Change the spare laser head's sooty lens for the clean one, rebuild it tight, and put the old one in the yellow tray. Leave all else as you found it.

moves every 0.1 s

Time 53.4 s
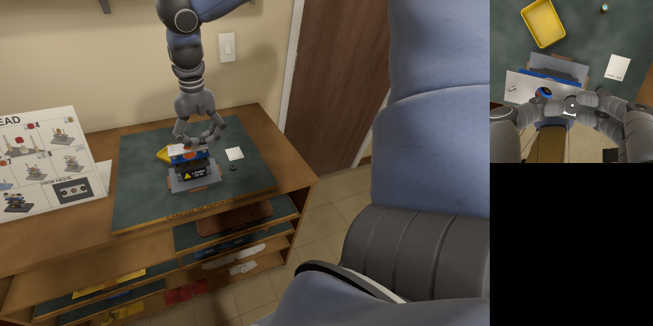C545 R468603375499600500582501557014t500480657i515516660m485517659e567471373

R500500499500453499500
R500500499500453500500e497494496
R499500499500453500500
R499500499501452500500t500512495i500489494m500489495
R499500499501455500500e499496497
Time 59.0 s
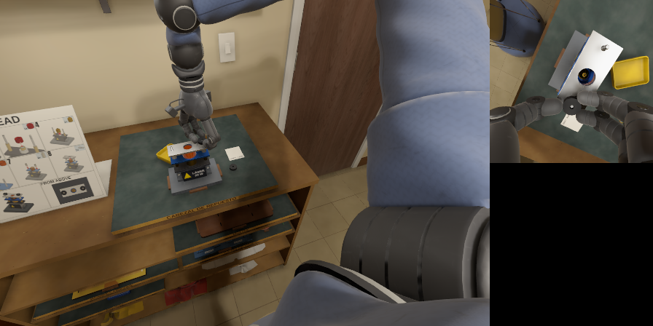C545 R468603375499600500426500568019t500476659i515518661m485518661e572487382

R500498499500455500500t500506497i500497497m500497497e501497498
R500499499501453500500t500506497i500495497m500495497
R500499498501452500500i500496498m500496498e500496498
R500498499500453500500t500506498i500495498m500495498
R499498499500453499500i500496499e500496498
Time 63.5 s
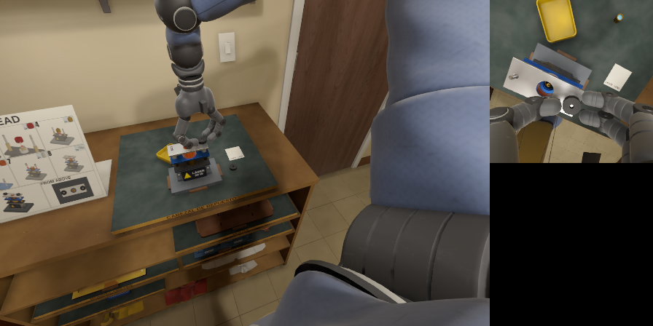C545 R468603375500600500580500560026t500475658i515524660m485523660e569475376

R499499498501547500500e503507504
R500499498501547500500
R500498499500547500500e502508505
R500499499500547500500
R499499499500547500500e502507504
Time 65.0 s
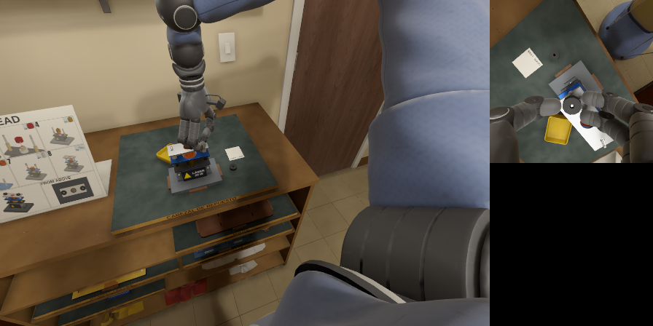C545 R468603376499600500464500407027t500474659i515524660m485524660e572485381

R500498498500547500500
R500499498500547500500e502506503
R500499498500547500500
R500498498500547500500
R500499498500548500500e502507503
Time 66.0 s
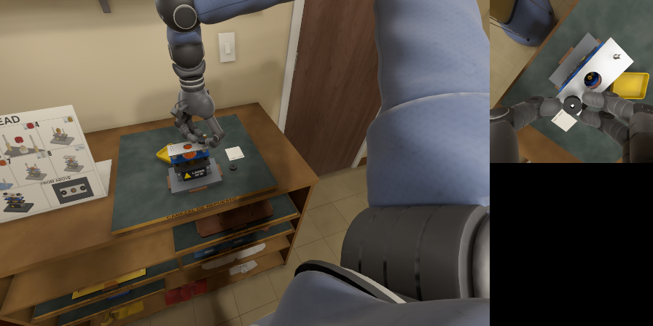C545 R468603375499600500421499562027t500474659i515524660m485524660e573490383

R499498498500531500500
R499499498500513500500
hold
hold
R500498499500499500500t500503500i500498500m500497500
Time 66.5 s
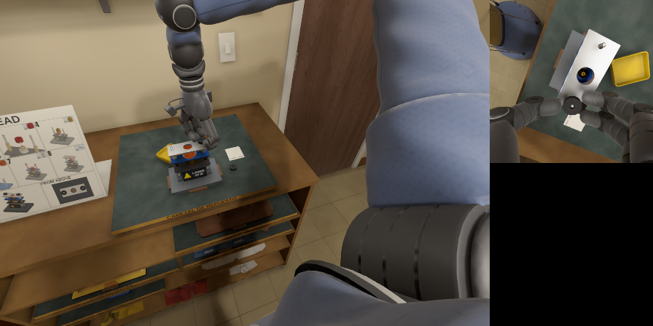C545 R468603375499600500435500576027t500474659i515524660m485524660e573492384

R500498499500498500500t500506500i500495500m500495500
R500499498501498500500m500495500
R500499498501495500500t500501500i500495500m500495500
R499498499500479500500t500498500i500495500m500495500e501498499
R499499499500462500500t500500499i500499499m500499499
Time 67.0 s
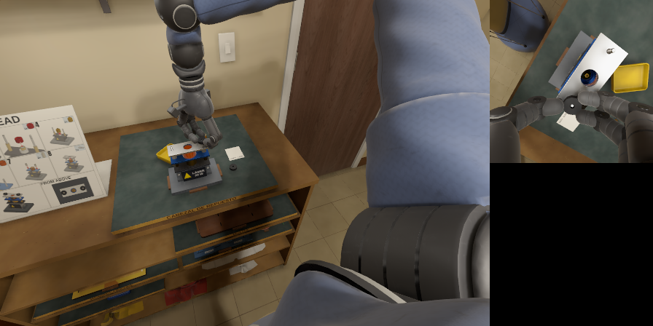C545 R468603375499600500419499559018t500477659i515518660m485517660e573491384

R500499499500455500500t500504498i500499499m500499499e501497498
R501499499500453499500t500507496i500498498m500498498
R500498499500452499500t500506497m500497498e500497499
R499498499500453500500t500506497i500495498m500495498
R499498498500453500500t500506498e501496498
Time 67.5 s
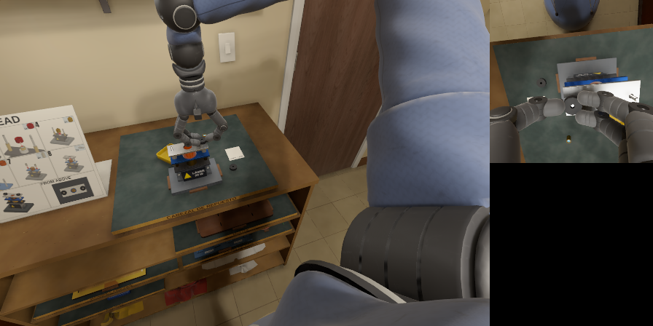C545 R468603376500600500403500475015t500479658i515517659m485517659e573489383

R499498498500453500500
R499498498500452500500e500496498
R499498498500452500500
R499498498501452500500e500496498
R499499498500453500500
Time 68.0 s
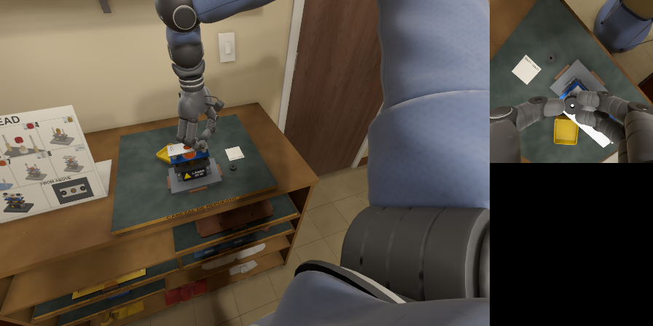C545 R468603376499600500459500409015t500479658i515517660m485517660e572486381

R499498498500453500500e500496498
R500498498500453500500
R500498497500453500500e500496497
R500499497500452500500
R500499497501453500500e500497498
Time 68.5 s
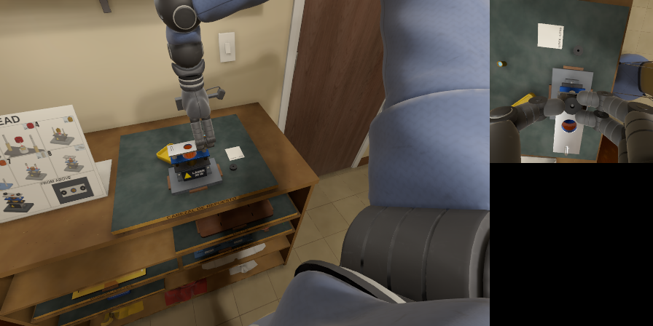C545 R468603376499600500545500411015t500479658i515517660m485517660e571483380

R500498498500453500500
R500498497500453499500e499495498
R500499497500453500500
R500499498500453500500e500495497
R501498498500452500500
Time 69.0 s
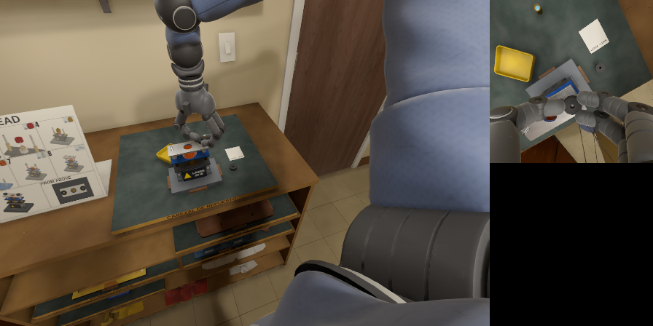C545 R468603375499600500598500478015t500479658i515517660m485517660e570479378

R500498498501452500500e499495497
R500498498500452500500
R501498498500453500500e500496497
R501499498500453500500
R501499498500453500500e499495497
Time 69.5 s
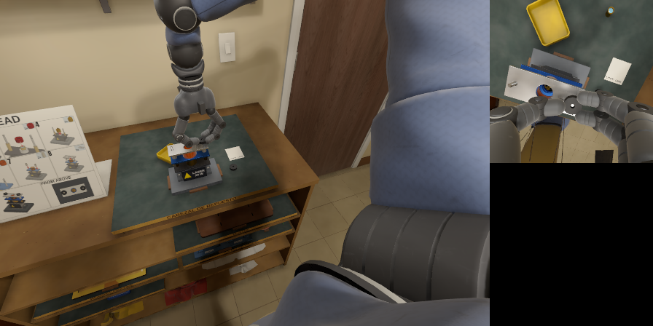C545 R468603375499600500578500563015t500480658i515517660m485517660e569476376

R500498499500453500500
R500498499501453500500
R501498499501453500500e499495496
R500498499500453500500
R500499499500454499500
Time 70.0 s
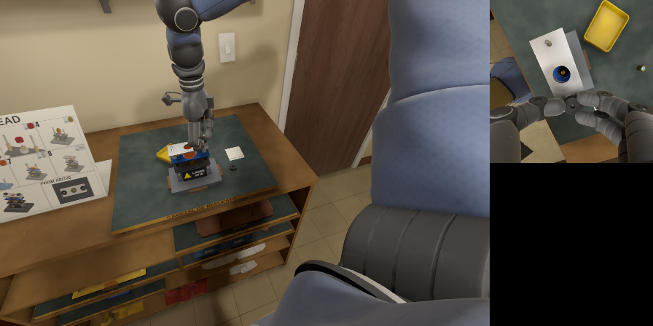C545 R468603375499600500509500600015t500480658i515517660m485517660e569472374

R500499499500469500500e499497498
R500498499500487500500
hold
hold
R499499499500501500500t500505498e503507504
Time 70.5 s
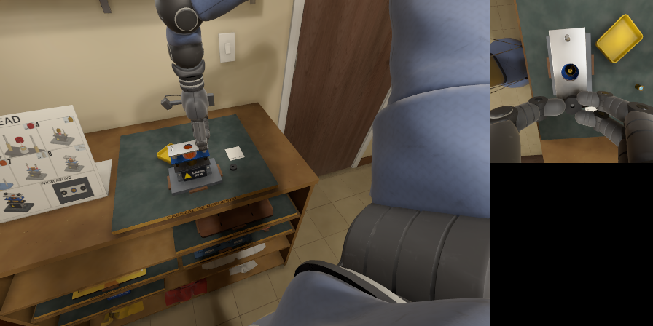C545 R468603375500600500481500598015t500480658i515517660m485517660e568471373

R499499499500502500500t500502499i500498499m500498499e504511507
R500498499500502500500t500499500i500501500m500501500e504509506
R500499499500505500500t500498500i500502500m500502500
R499499498500521500500t500497500i500504500m500503500
R499499498501538500500t500496500i500505500m500504500
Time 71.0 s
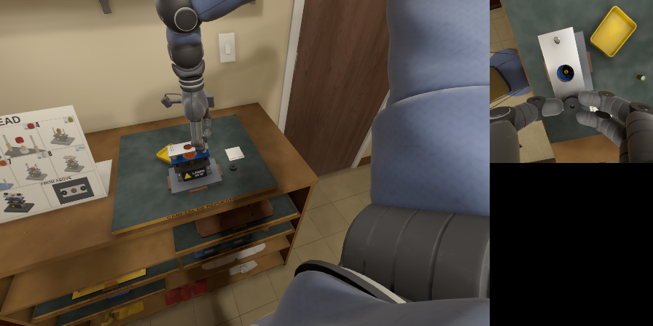C545 R468603375499600500504500600021t500476658i515520660m485519660e569474375

R500499499501546500500m500504500e502507504
R500498499500547500500t500499500i500503500m500504500
R499498498500547500500e503508504
R499499498500547500500
R499499499500547500500e503508504
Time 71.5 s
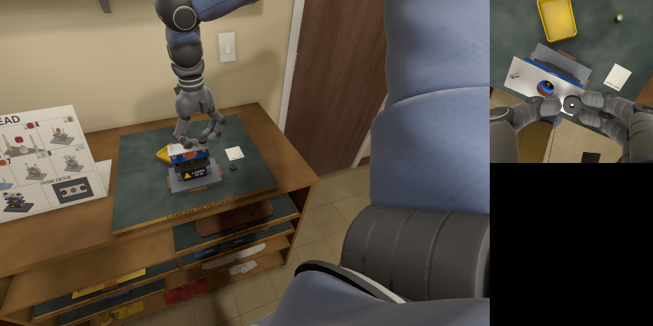C545 R468603375500600500580500560026t500475658i515523660m485524660e570477377

R499498499500547500500
R499498498501547500500e502507504
R500499499501547500500
R500499499500548500500e503507504
R500499499500547500500
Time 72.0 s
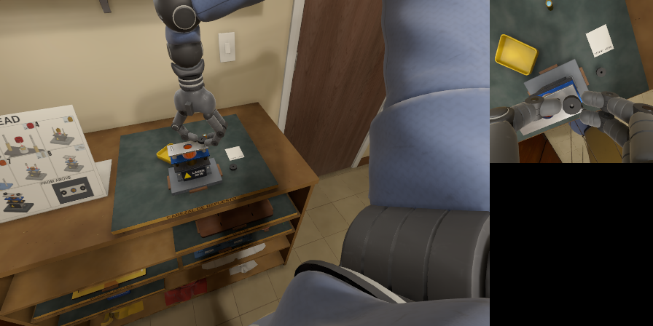C545 R468603376500600500597500476026t500475658i515524660m485524660e571481379

R500499499500547500500
R500499499500547500500e503508504
R500498499500547500500
R500498498500547500500e502506503
R500499498500547500500
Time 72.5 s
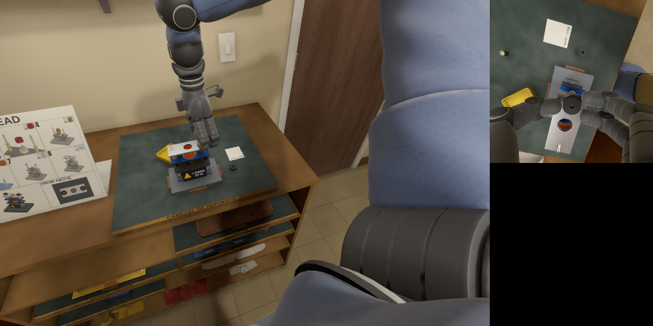C545 R468603376499600500542500409026t500475658i515524660m485524660e572484380

R500499498501548500500
R500499498500547500500e502507503
R500499499500547500500
R500498499500547500500e503507503
R500499498500547500500
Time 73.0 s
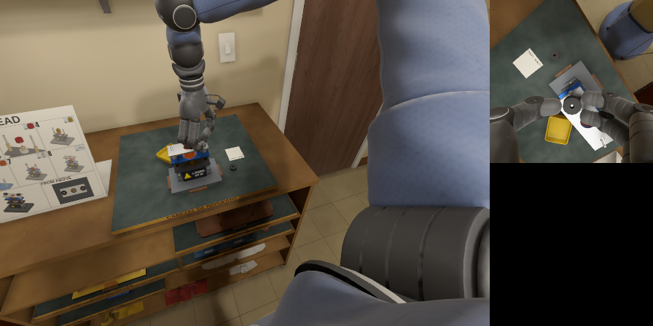C545 R468603376499600500464500407026t500475658i515524660m485524660e572487382

R500499498500547500500e503507503
R500499498500547500500
R500498498500547500500e503506502
R500498498500547500500
R500498498500547500500e502505502
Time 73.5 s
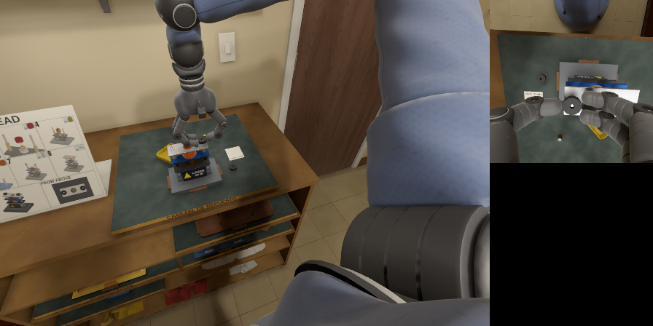C545 R468603375499600500403499477026t500475658i515524660m485524660e573489383

R500499498500547500500
R500499498501548500500
R500499498500547500500e502506502
R499498498500546500500
R499498498500546500500
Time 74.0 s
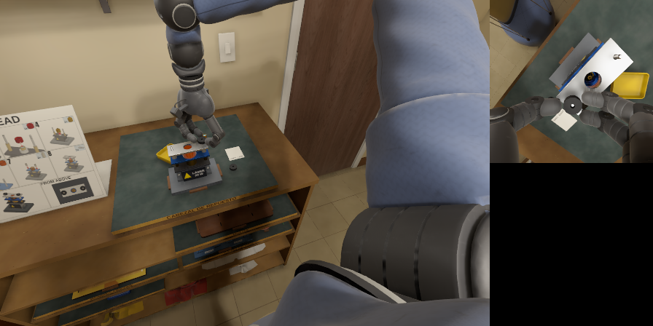C545 R468603375500600500416500554026t500475658i515524660m485524660e573492384

R499499498500532500500
hold
hold
R500498499501500500500
Re502499499
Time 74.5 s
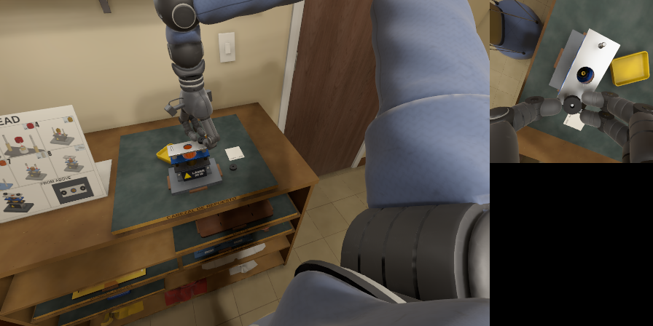C545 R468603375500600501435499576026t500475658i515524660m485524660e573493385

hold
hold
R500499498500499500500t500504500i500498500m500498500e501498499
Rt500506500i500495500m500495500e501493497
R499499498500498500500e500491496
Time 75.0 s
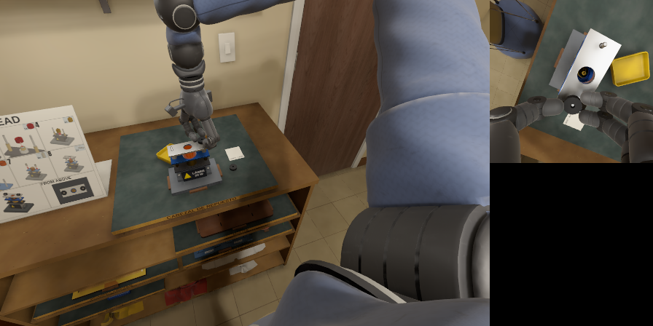C545 R468603375500600500434499575020t500478659i515521660m485521660e573491384

R499498498500495500500t500499500i500495500m500495500e500492496
R499498499500479500500i500499500m500495500e501495497
R499499499500462500500t500500499m500499499
R500499499500455500500t500504498i500498499m500499499e502498498
R500499499500453500500t500507497i500496498m500498498
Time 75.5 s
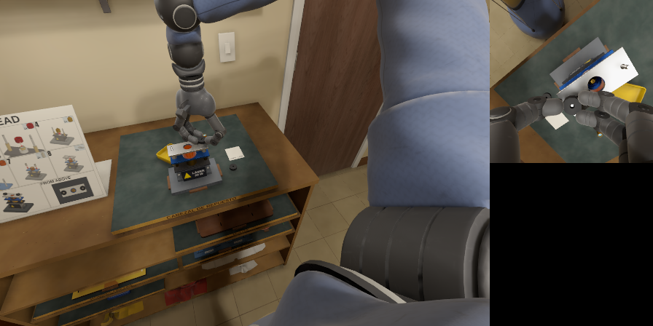C545 R468603375499600500407499536018t500478658i515519660m485518660e572487382

R500498498500452500500e501496498
R499498498500453500500t500507497i500495498m500496498
R499498498500453500500t500506498e500496498
R499498498500452500500m500495499
R499498498500453500500
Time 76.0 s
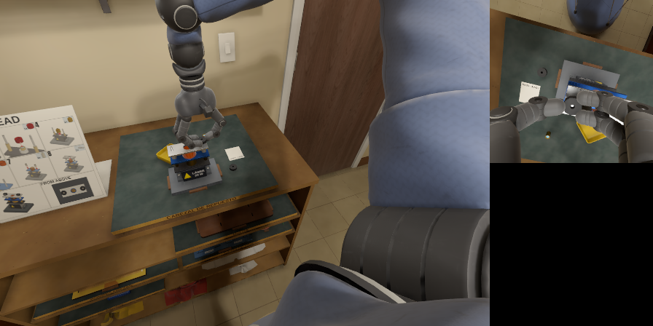C545 R468603376499600500418499443015t500479658i515517659m485517660e572484380

R499499498500453500500
R499499498501454500500
R499499498501454500500
R499499497500453500500e499498499
R499499497500452499500
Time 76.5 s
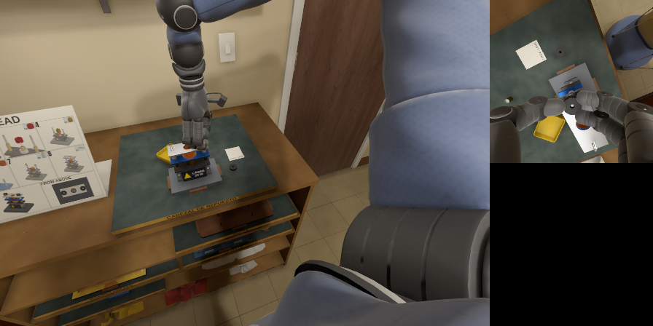C545 R468603376499600500492500400015t500479658i515517660m485517660e572483380

R499499497500453500500e498497498
R499499497500453500500
R500499497500452500500e500496498
R500499497501453500500
R500499497501453500500e499496497
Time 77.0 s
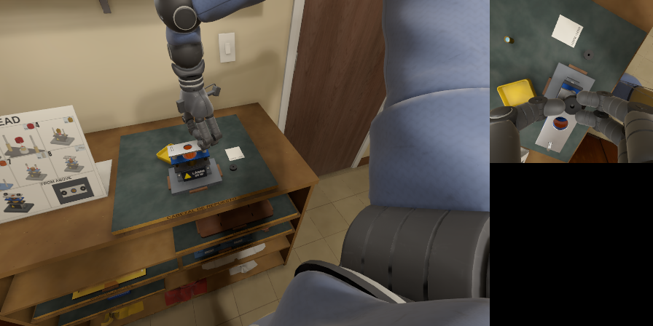C545 R468603376499600500572501430015t500479658i515517660m485516660e571480378

R500499497500453500500
R500499497500452500500e498496497
R500499497500452500500
R500499497500453500500
R500499498500453500500e498495497
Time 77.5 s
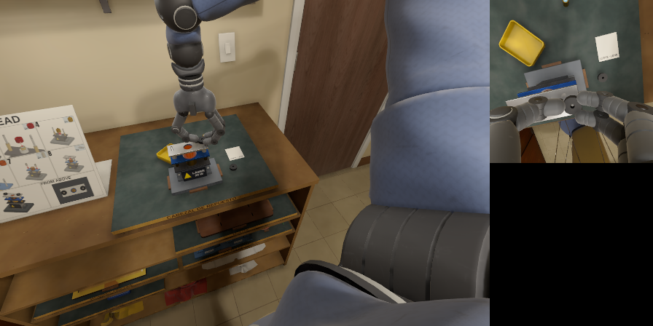C545 R468603375499600500600501503015t500479658i515517660m485517660e570477377

R501499498501453500500
R500499497501452500500
R501499498500453500500e499496497
R501499498500453500500
R501499498500452500500
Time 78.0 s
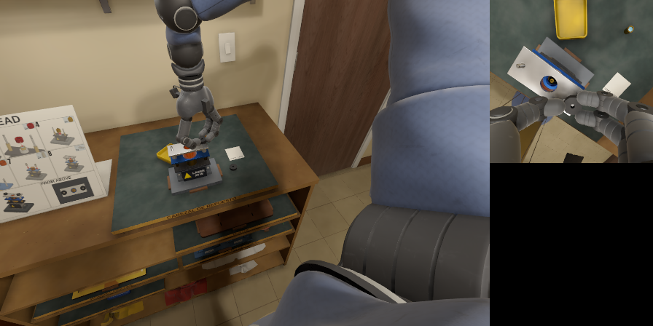C545 R468603375499600500553501585015t500480658i515517660m485517660e569473374

R500499498500453500500e498495497
R500499498500453500500
R500499498501453500500
R500499499501467500500e500497498
R500499499500486500500
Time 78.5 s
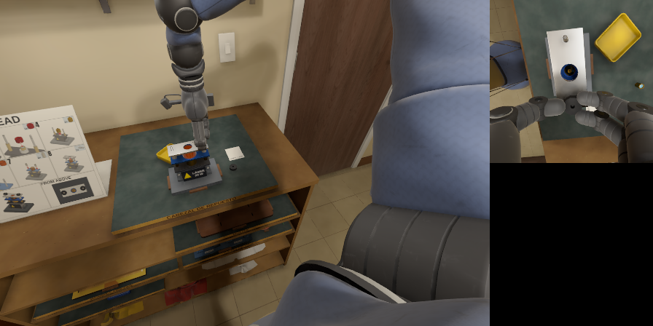C545 R468603375499600500482500598015t500480658i515517660m485517660e568470372

hold
hold
Rt500504499i500497499m500497499e503506504
R500499499500501500500t500501500i500499500m500499500e504510506
R500499499500502500500t500499500i500501500m500501500e503509505
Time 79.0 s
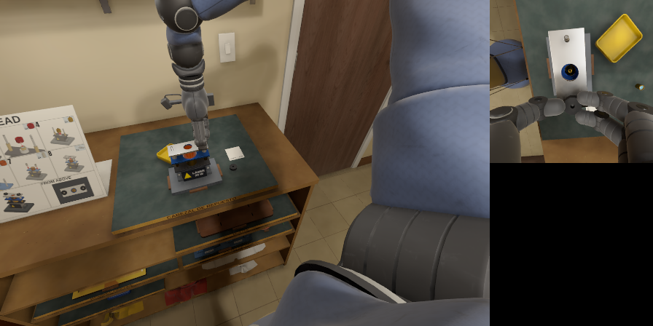C545 R468603375499600500482500598016t500479659i515517660m485517660e568471373

R500499498500505500500t500498500i500503500m500503500
R499499498501521500500t500497500i500504500m500504500
R499499498501538500500t500495500i500505500m500506500
R499499499500546500500i500505500e503508505
R499499499500547500500t500499500i500503500
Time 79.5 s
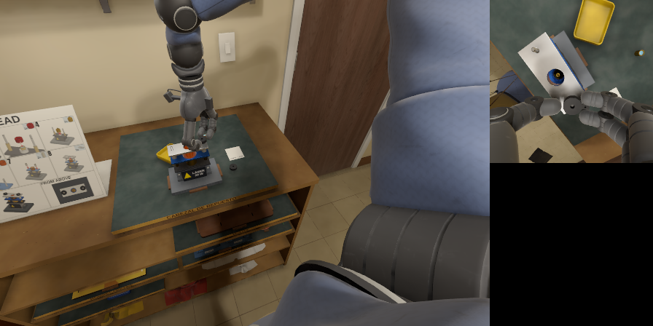C545 R468603375499600500530500595026t500474658i515523660m485523660e569474375

R500498499500547500500
R500498498500548500500e504508505
R499498498500547500500
R499499498500547500500e502507504
R500500499500547500500
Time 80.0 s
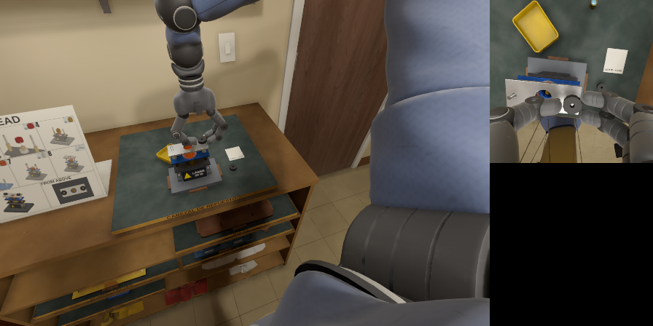C545 R468603375499600500596501528027t500475658i515524660m485524660e570477377

R500499499501547500500
R499498499501547500500e502507504
R500498499500547500500
R500499499500547500500e502507504
R500499499500547500500
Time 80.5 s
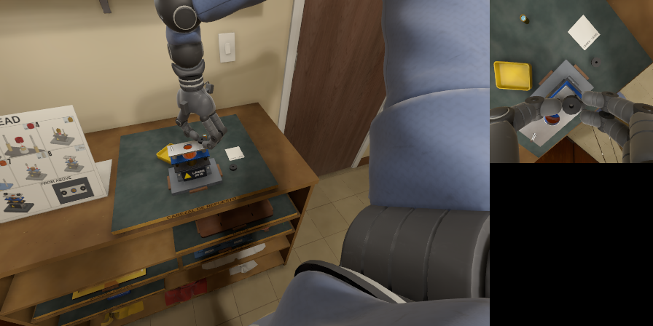C545 R468603376499600500587501451027t500475658i515524660m485524660e571481379

R500499499500547500500e502507503
R500499499500548500500
R500498498500547500500
R500498498500547500500e502508504
R500499498500547500500
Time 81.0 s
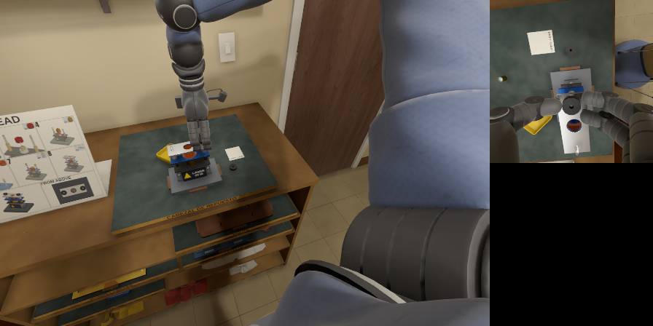C545 R468603376499600500507500400027t500475658i515524660m485524660e572484380

R500499498500547500500e502506503
R500499499500546500500
R500498499500547500500e502506502
R500499498500548500500
R500499498500547500500e502507503
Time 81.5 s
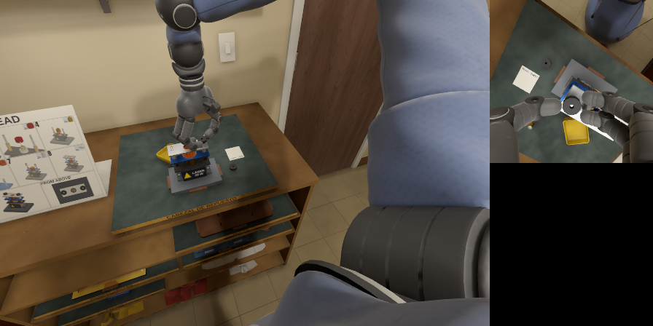C545 R468603376499600500434500425027t500475659i515524660m485524660e572487382

R500499498500547500500
R500498498500547500500e503507503
R500499498500547500500
R500498498500547500500e502505502
R500499498500547500500
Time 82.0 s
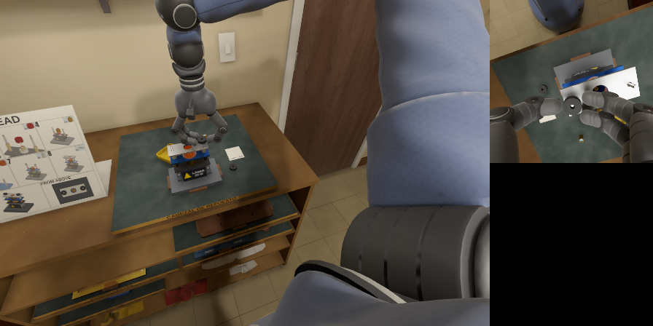C545 R468603375499600500401500514027t500475659i515524660m485524660e573489383

R499498498500546500500
R499499498500547500500e502507503
R500499498500546500500
R499498498500532500500
hold
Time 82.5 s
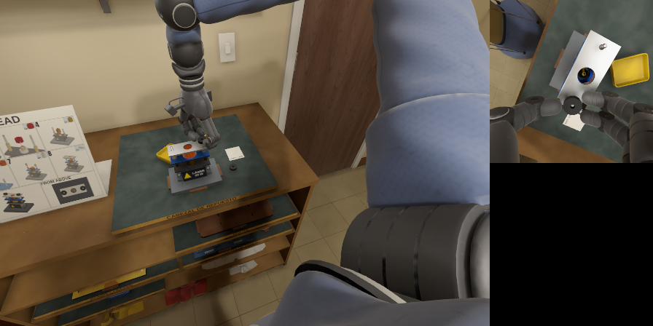C545 R468603375499600500435500576027t500475659i515524660m485524660e573492384

hold
hold
Rt500506500i500495500m500495500e501494497
R500499498501499500500
R500498498501498500500t500505500i500495500m500495500e500492496
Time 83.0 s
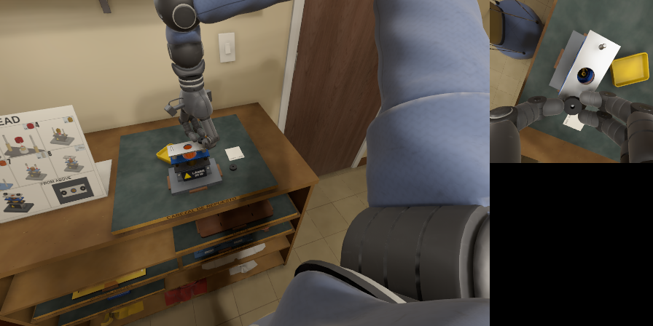C545 R468603375499600500434499575019t500479659i515520660m485520660e573490383

R500499499500495500500t500499500i500495500m500495500e500491495
R499499499500479500500i500499500m500499500e500493496
R500499499500462500500t500502498i500499499m500498499
R500499499500453500500t500505497i500498498m500498498e501497498
R500498499500452500500t500507496i500496497m500496497
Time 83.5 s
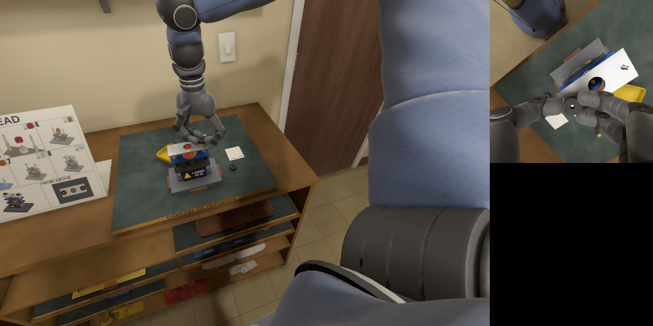C545 R468603375499600500404499526017t500479658i515518659m485518660e572486381

R500498499500452500500t500506497i500496498m500497498e500496498
R499498499500452500500t500506498i500496499m500496499
R499498499501452500500t500506498i500496499m500496499
R499498498500453500500
R499498498500454499500m500495498
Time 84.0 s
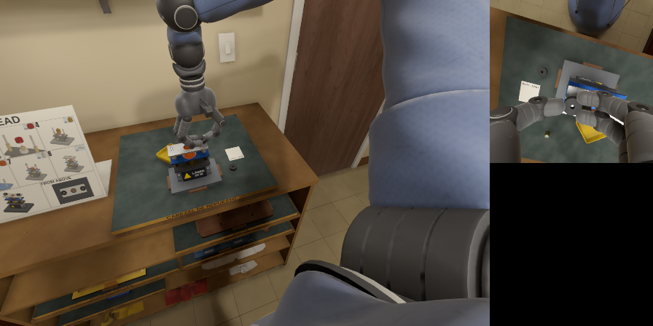C545 R468603376499600500419499442015t500479658i515517659m485518660e572484380

R499498498500453500500
R499498498500452500500e501498499
R499498498500452500500
R499498498501452500500e498496497
R499499498501452500500
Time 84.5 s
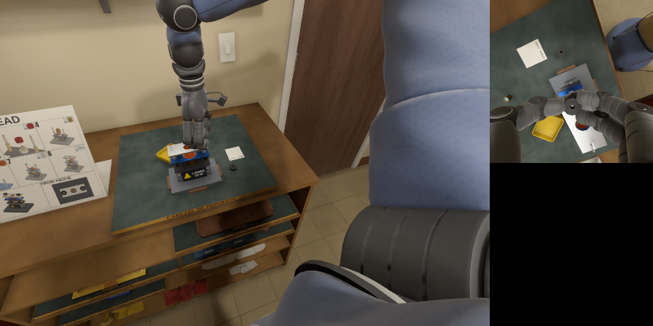C545 R468603376499600500495500400015t500479658i515517659m485517660e571482379

R499498497500452500500e499496497
R499498497500452500500
R500498497500451500500e499496498
R500498497501452500500
R500497497501452500500e499494497
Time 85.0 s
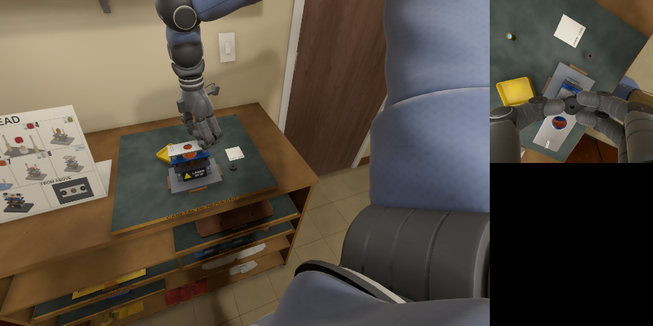C545 R468603376499600500575501434015t500479659i515517659m485517660e571479378

R500497497500452500500
R500496497500452500500e499494496
R500497498500452500500e499494496
R500497498501454500500
R500498498500470500500
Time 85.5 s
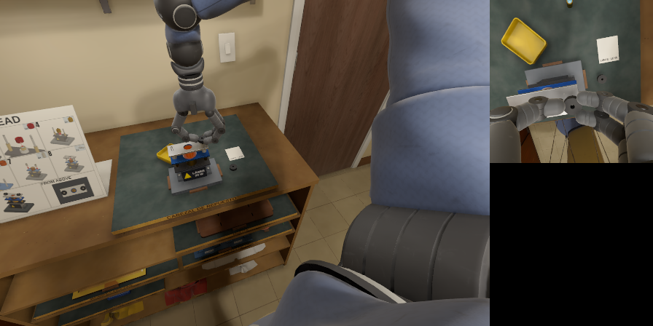C545 R468602375499600500599501515015t500479658i515517659m485517660e570475375

R500498498500489500500
hold
hold
R500499498500500500500
R500498498
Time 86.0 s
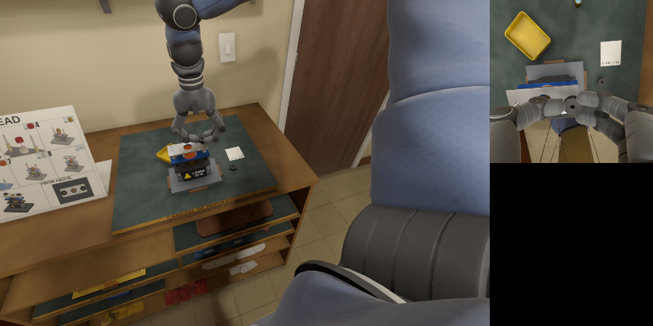C545 R468602375499600500598501519015t500479658i515517659m485517660e570475375

R500493498
R502488499500502500500e507507502
R512490502500517500500e520519507
R525497507499534500500e531523506
R537508511499543500500e540525504
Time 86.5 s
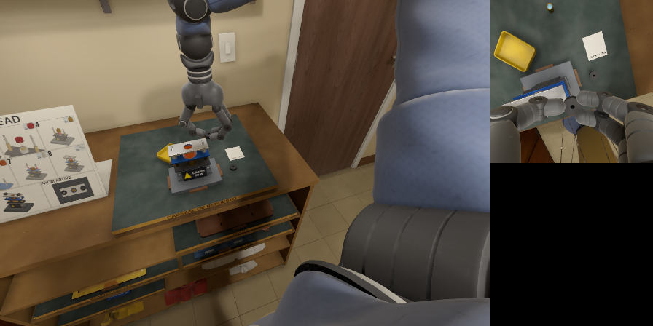C545 R475599378499600499599501485015t500479658i515517659m485517660e578480377

R545520513499544500500e546531503
R546529513499542500500e547536502
R544534512499539500500e545537500
R540540511499537500500
R535543510499536500500
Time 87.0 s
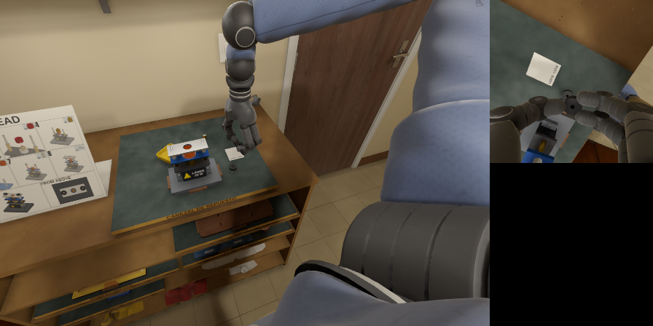C545 R498618385496600497561500421015t500479658i515517659m485517660e602498377

R527544507500532500500e527536501
R517542504500526500500e517527502
R508531501500516500500e508523504
R502520499501507500500e506519504
R500509499e502514503
